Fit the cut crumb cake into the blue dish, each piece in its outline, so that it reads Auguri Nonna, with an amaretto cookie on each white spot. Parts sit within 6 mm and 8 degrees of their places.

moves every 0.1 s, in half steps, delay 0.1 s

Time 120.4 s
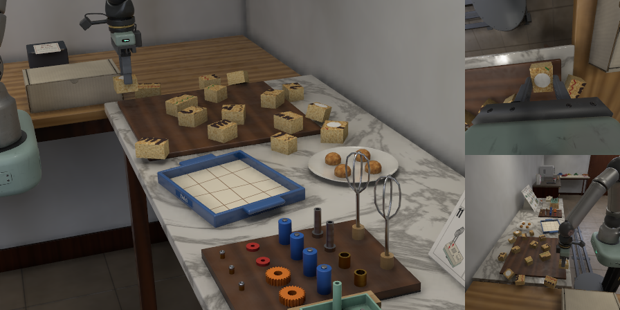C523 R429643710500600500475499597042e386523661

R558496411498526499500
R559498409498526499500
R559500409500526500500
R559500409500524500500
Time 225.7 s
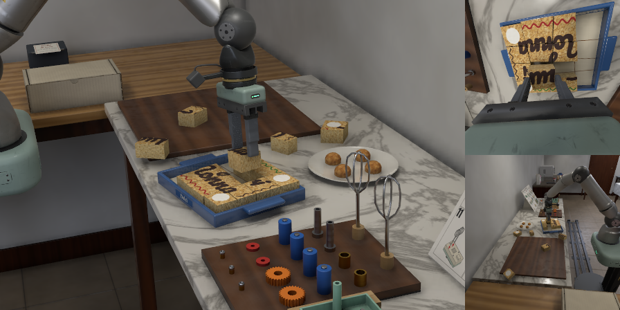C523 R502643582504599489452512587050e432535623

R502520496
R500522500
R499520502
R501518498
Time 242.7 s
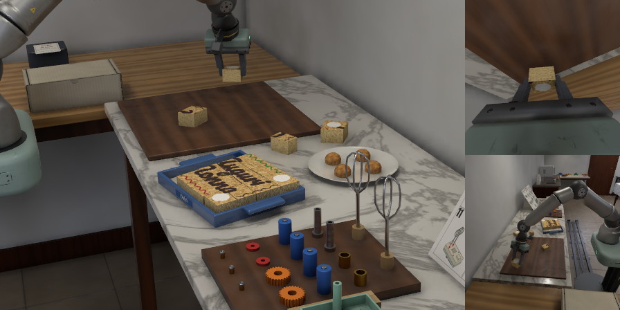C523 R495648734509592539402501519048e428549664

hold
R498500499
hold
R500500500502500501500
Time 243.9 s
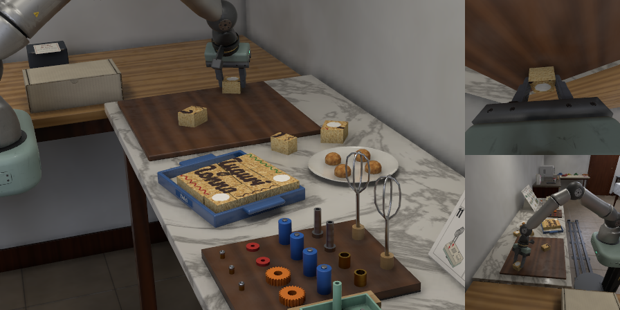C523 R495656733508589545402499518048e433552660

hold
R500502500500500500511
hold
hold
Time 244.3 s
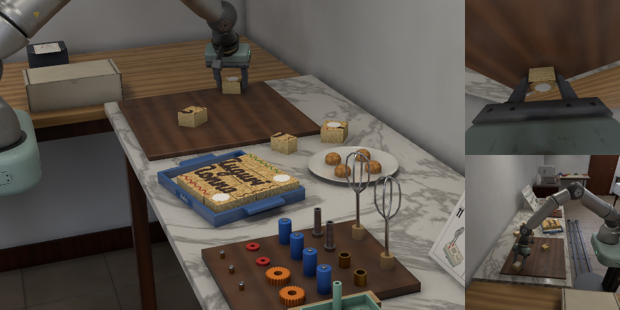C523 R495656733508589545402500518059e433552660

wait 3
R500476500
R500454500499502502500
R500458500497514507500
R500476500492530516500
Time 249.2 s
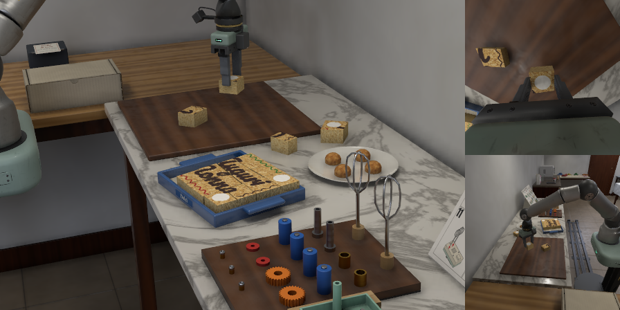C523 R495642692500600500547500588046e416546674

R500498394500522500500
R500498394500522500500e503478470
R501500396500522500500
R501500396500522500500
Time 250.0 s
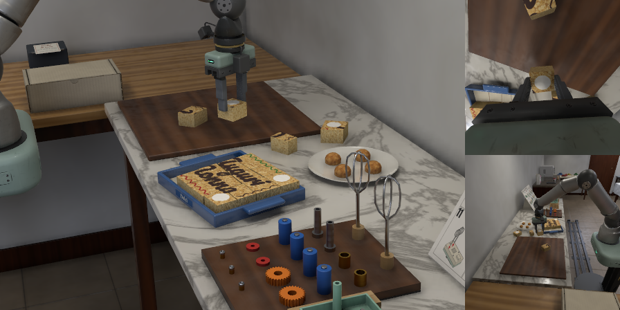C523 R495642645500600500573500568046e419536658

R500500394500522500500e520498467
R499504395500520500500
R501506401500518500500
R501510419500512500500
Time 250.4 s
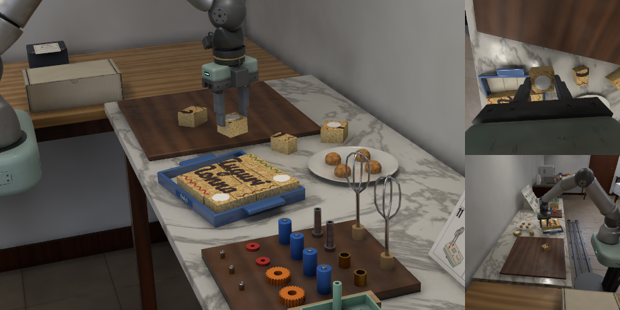C523 R495643622500600501583499556046e424535650

R501514443
R500510471
R499504493
hold
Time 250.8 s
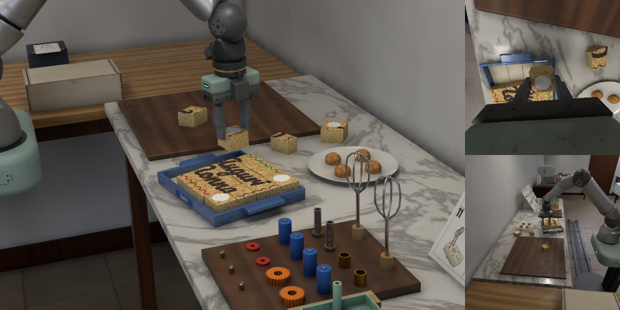C523 R496645611500600501585499553046e428537644

hold
R500506500500502500500
R500512500
R501518498
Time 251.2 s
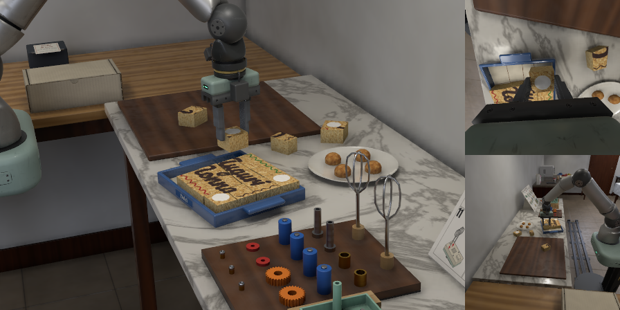C523 R496646611500600501585499552046e428537644

R501522498
R503522499
R503518499
R501518498
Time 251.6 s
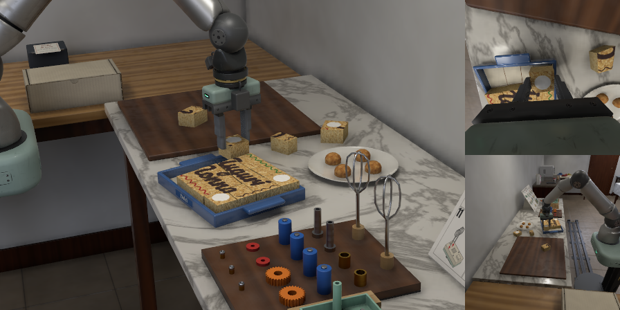C523 R496650611500600501585499552046e430539644

R500520500
R502518501
R504516502
R502512501
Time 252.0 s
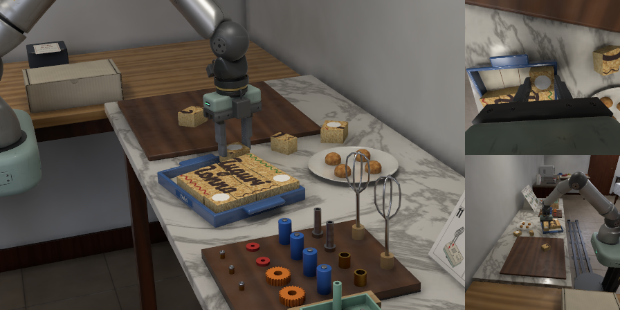C523 R496654611500600501585499552046e432541644

R502508501
R500504500
hold
hold
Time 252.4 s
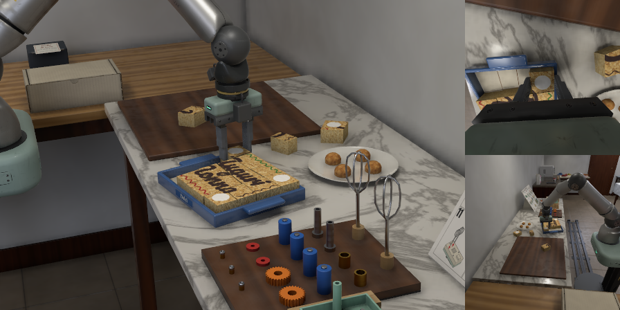C523 R496656611500600501585499552046e433542644

R500500500500500500508
hold
hold
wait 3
R500474500
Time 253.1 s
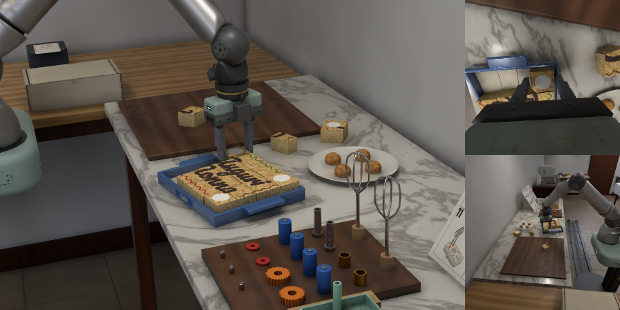C523 R496656611500600501585499552054e433542644

R506450505500502500500
R536454526503514499500e498502514
R572474548508526497500e520528518
R589490560514536498500e534544512
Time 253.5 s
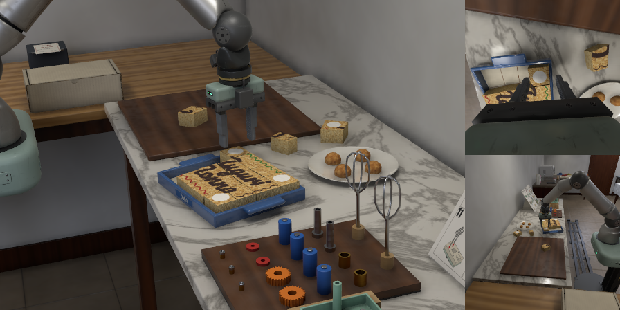C523 R498649612501600501586499550054e431540645

R590494561517544497500
R592498562519548498500
R591498564521548499505
R591498564521548501500
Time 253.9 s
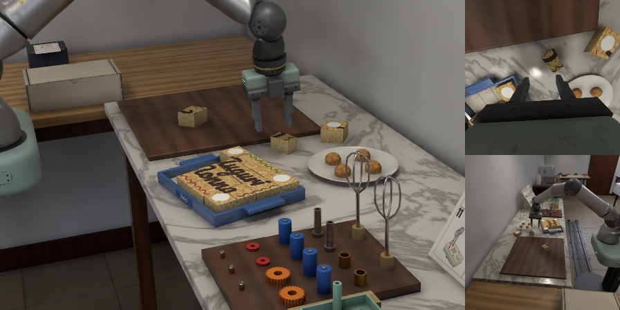C523 R520647627504599513598494518054e440551647

R592500562521548501500
R595502561521546501500
R590502561521542503500
R572510548514528502500
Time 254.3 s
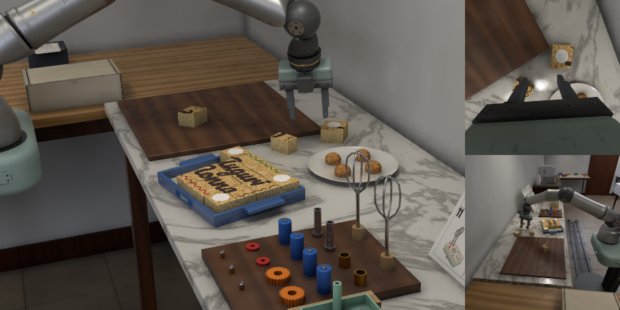C523 R540646641509596525598495481059e449565643

R551514531506512501500
R527508517
hold
hold
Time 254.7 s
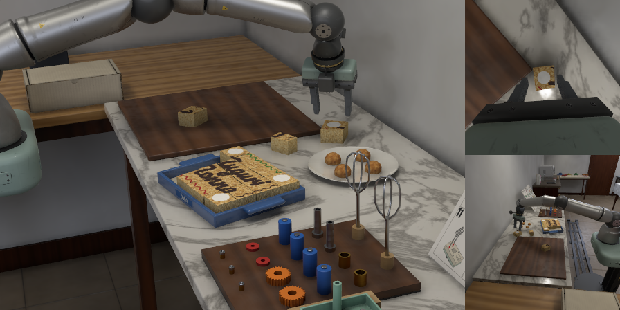C523 R552648649511595530595499469059e456579638

hold
R503514499503500499500
R505528498504500502500
R506536496
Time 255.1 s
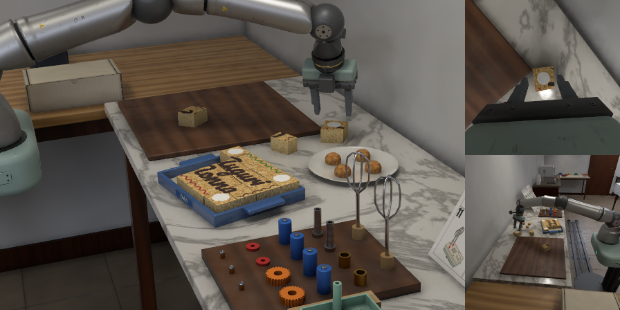C523 R552649649511594531595499469059e456579638

R503534499
R500524500
R501518498
R501510498
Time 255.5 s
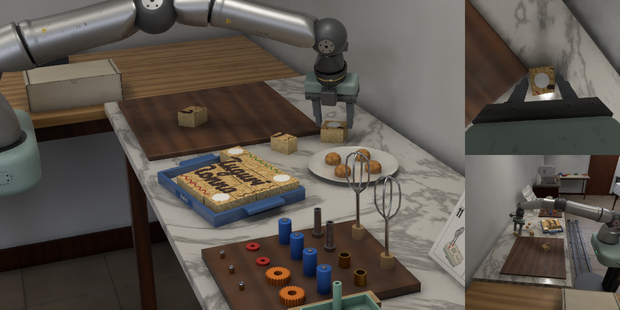C523 R552655649510594532595500469059e458584637

hold
hold
R499500502500500500490
hold
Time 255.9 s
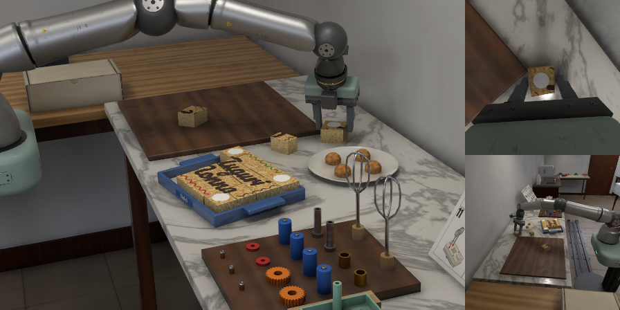C523 R553657648510594532595500469059e458585636

hold
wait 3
R499472497
R494446495500498500500e490470506
R469434481500490500500
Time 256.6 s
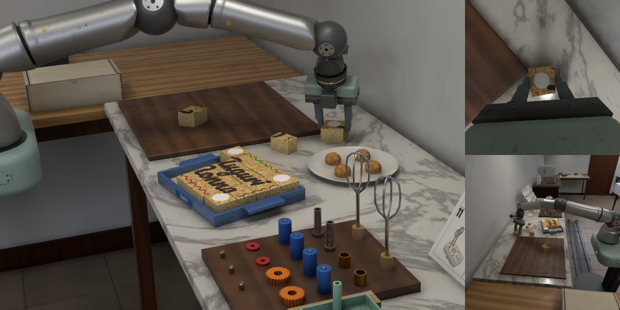C523 R552655649510594532595500469051e458583636

R446438465498482499500
R424454450498476499500
R414476443497474501500
R409492441496472503500
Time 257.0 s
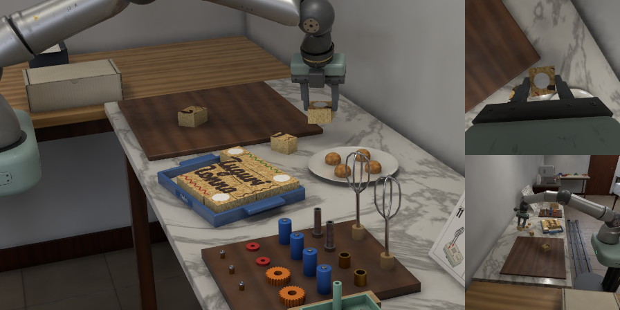C523 R544643643508594532597499478051e451566639

R407496440497472501500e466440501
R407500440497472501500
R407500440499472502500
R407500440499472502500
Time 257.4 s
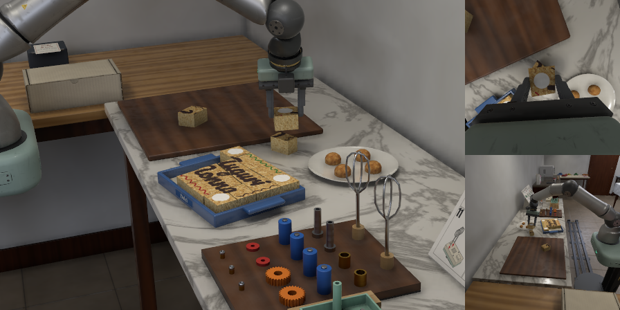C523 R521641628501595531600499501051e443552639

R407502440499472502500
R409502441499472502500
R410500439501472503500
R408500438501472503500e475468477
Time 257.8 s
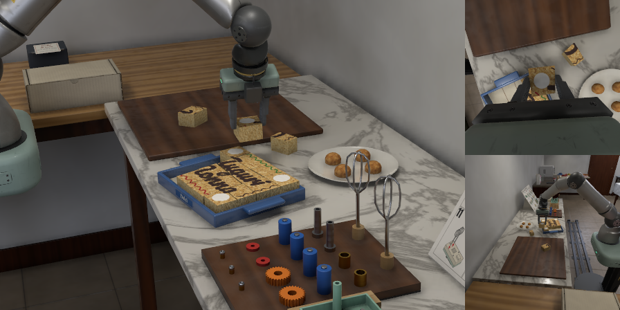C523 R501641615494595531598499522051e436541634

R408500438501472503500e475472477
R409502441501472503500e477474474
R413506441502476501500e480476473
R429512453502484501500
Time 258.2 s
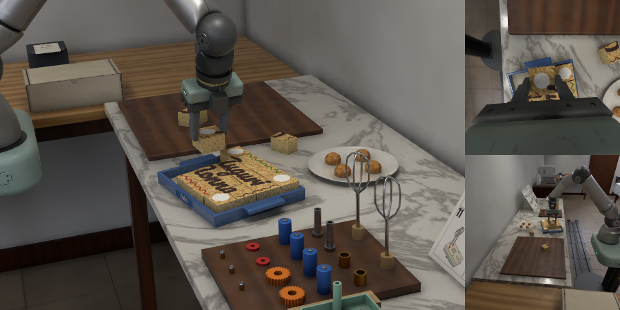C523 R483642604487595530592500539051e430534629

R449514467
R475510483499498502500
hold
hold
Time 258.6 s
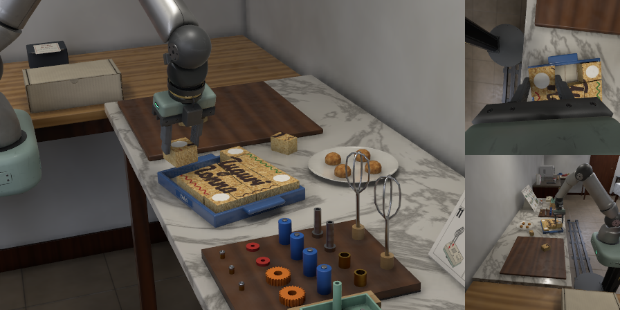C523 R469644595484594530588500548051e428531625

hold
R500506500
R499514497
R499520497
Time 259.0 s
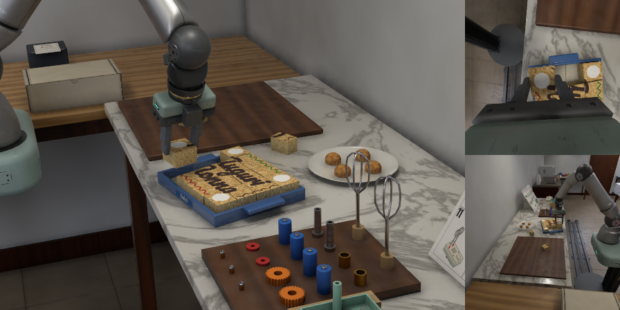C523 R469645594484594529587500549051e428532625

R501522498
R501522498
R501518498
R500518500
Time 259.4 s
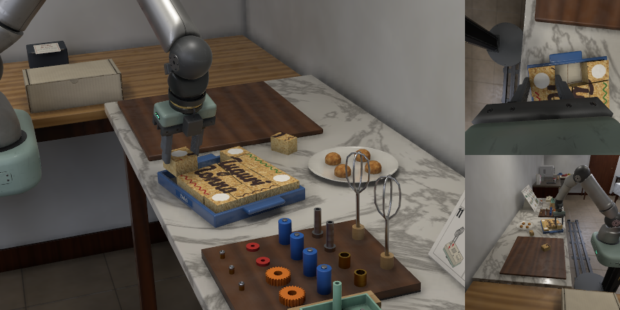C523 R469649594484594529587500548051e431534624

R498520499
R499520497
R499516497
R498510499
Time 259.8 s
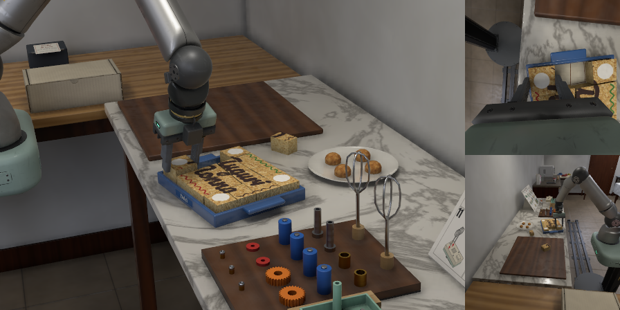C523 R469654594484594529587500548051e433536624

R497506501
R500504500
hold
hold
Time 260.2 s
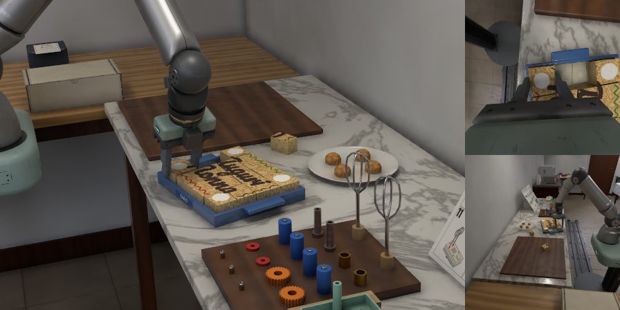C523 R469655594484594529587500548051e434537623

R500500500500500500508
hold
hold
hold
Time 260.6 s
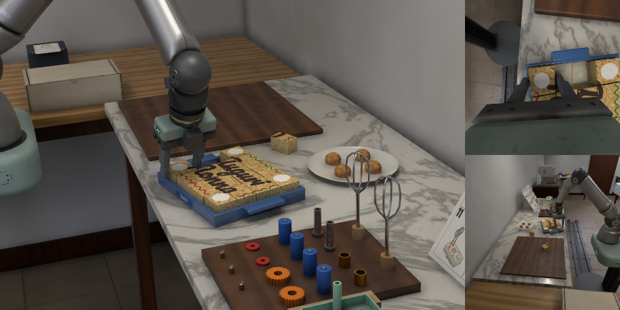C523 R469656594484594529587500548059e434537623

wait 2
R498476504
R499454511500496500500
R502456538501480494500
R502472565501462485500
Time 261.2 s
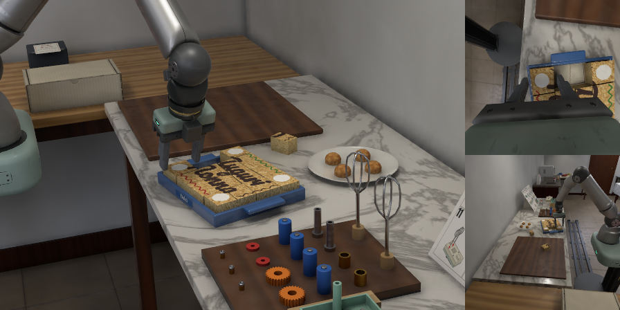C523 R469650595484594529587500550059e431534624

R501484576500450482500
R502490574500446482500
R503496572500444482500
R501496572500442482500e468484525
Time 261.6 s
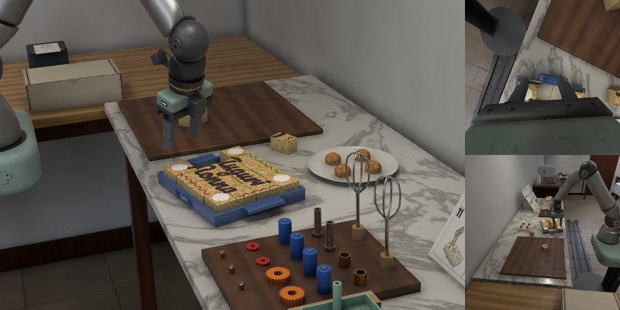C523 R469646610486596524564490576059e421527629

R503498572499442484500
R502498574499442484492
R503498572499442484500
R501498572498442486500
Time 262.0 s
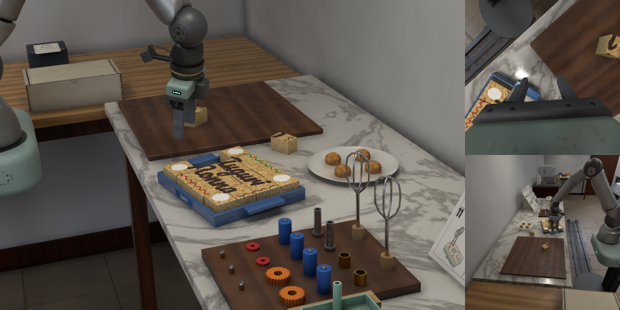C523 R470645626490598517523485596057e415524634

R503498572495442487500
R501498572494442488500
R502498574496440489500
R503498572495440491500
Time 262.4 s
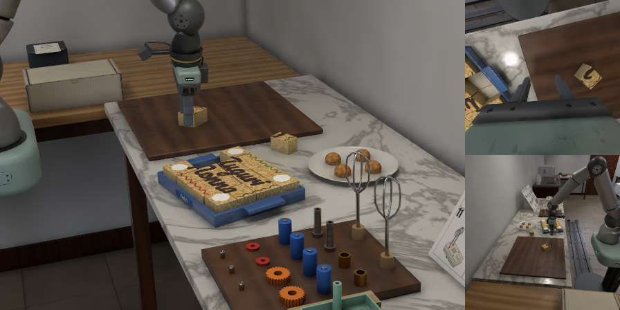C523 R470645642493599510477488597051e410523639

R501498572494442490500
R503500572493442492500
R502500574495442493500
R502502574494446495500e496512536
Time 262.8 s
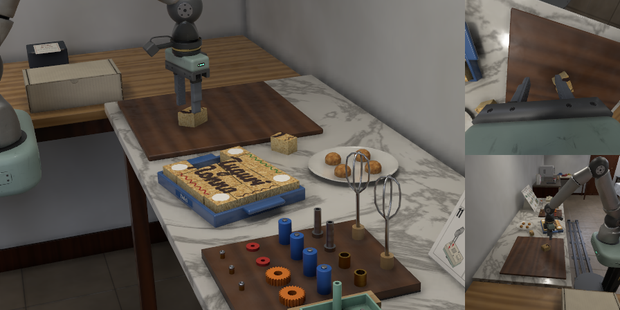C523 R471645658497600503436496576051e409523644

R500508564495466496500
R500512551498486499500
R502508528
hold
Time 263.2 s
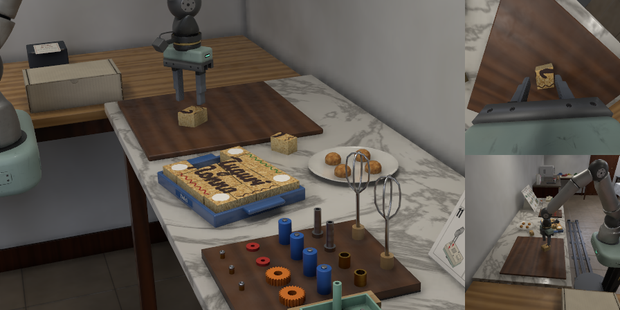C523 R471646673499600500417500556051e409526651

hold
hold
hold
R499518502
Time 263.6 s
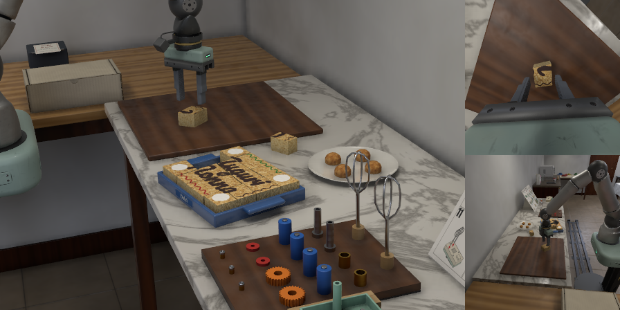C523 R471646674499600500417500556051e409527652

R499532502501502498500
R501532503
R500522500
R500512500
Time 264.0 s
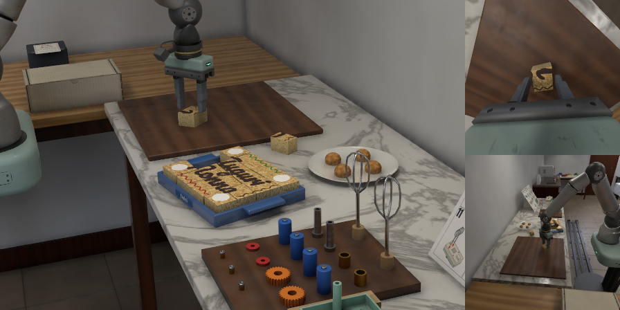C523 R471652674500600500418500557051e411529653

R500504500
hold
R500500500500500500490
hold
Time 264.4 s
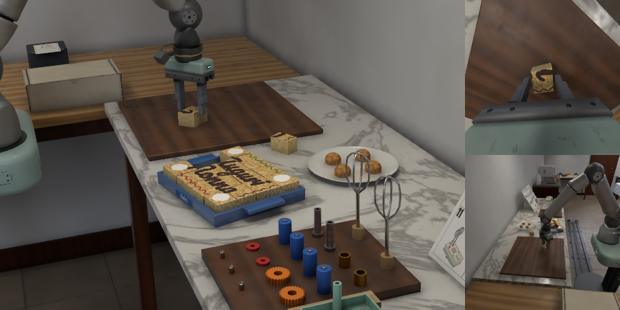C523 R471653674500600500418500557051e412529654

hold
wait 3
R500476496
R502452487500496500500
R506446459499482502500
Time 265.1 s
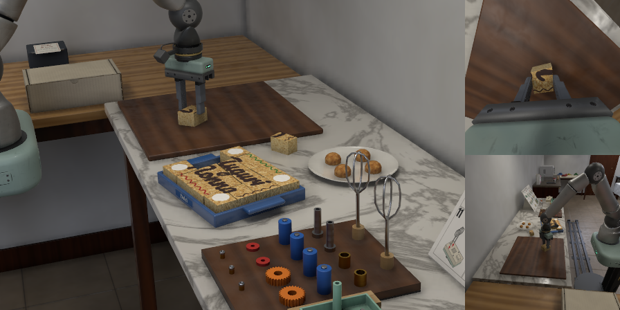C523 R471653674500600500418500557042e411528653

R510454427497466505500
R512468406498458508500
R513484400498454508500
R515496399498452508500
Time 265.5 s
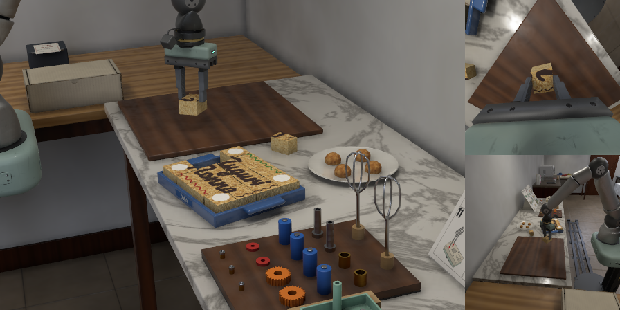C523 R473641660497600499407498537042e409523643

R514498396498452508500e518500462
R514498396501454507500e517502464
R515500399501454507500
R514500398500452509500
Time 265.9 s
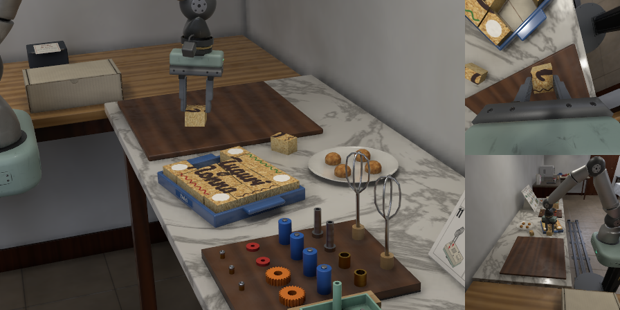C523 R476641637492600496400492502042e413523633

R514500398502452510500
R514502398503454508500
R514504402501460507500
R511508421500474504500
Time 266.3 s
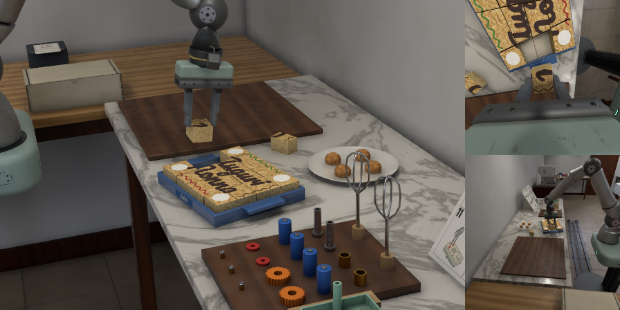C523 R479641614487599494407486467042e418524623

R509514444501490503500
R504510473
R502502492
hold
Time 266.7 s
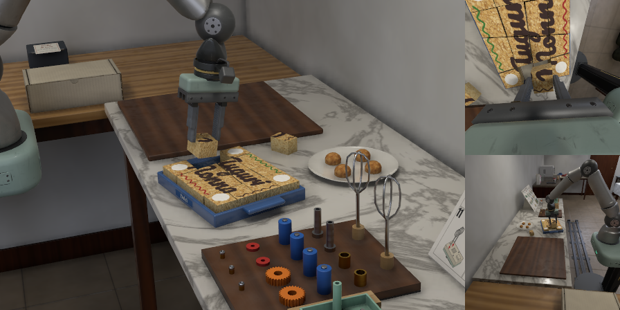C523 R481643601485599493412484456042e422527618

R500500500
hold
R497506501
R496514498
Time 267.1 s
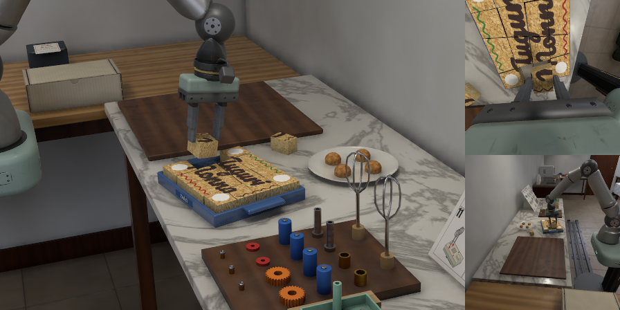C523 R481643601485599493412484456042e422527618

R498520499
R500522500
R501520498
R499518497
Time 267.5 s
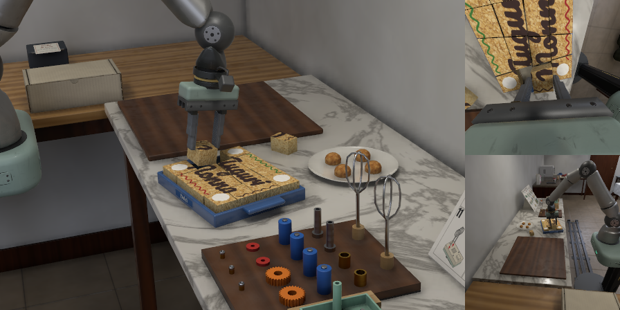C523 R481647601485599493412484456042e424528618

R499518497
R498520499
R498520499
R498516499
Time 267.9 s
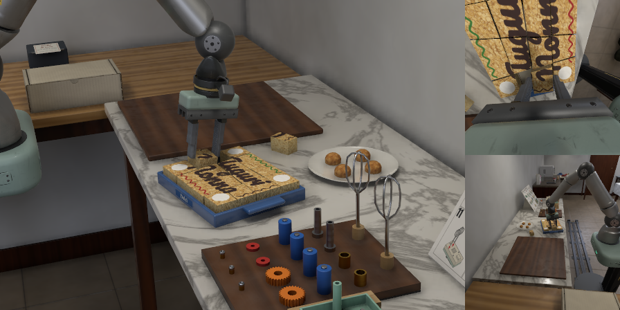C523 R480651600485599493412484456042e426530617

R498512499
R500508500
R500504500
hold
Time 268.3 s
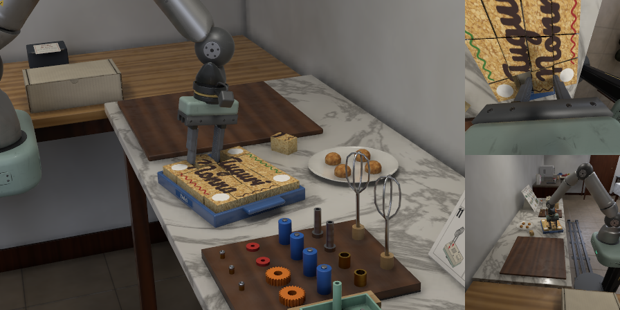C523 R480654600485599493412484456042e428531617

R500500500
R500500500498498499508
hold
R500500500500500500500
hold
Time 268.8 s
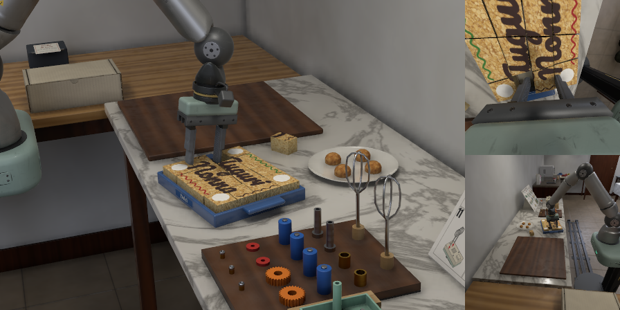C523 R480654600486599492412484455050e428531617

hold
hold
R510478507500502500500
R524460516501508498500
